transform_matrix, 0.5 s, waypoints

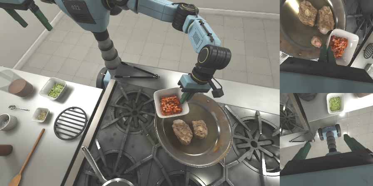R 356 3 369, 0 0 -100, 0 -100 0, 110. L 440 623 150, 39 -18 -90, 34 -88 32, 4. Camera 675 539 666, -40 -19 -90, -27 96 -8
right matrix: 1.000 0.000 0.000 0.356 0.000 -1.000 0.001 0.003 0.000 -0.001 -1.000 0.369; gripper: 0.110
left matrix: 0.857 0.339 0.388 0.440 0.433 -0.883 -0.183 0.623 0.281 0.324 -0.903 0.150; gripper: 0.004

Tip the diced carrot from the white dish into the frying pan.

left matrix: 0.778 0.392 0.490 0.435 0.396 -0.913 0.102 0.751 0.488 0.114 -0.865 0.165; gripper: 0.000
